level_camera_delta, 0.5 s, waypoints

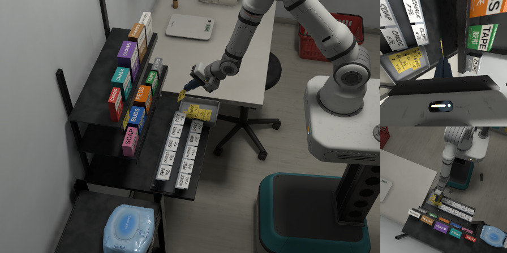R -10 1273 1282, -68 71 17, -69 -70 17, 0. Camera 1446, 0 76 65, 100 0 0

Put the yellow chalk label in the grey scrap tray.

R523610580487496430500
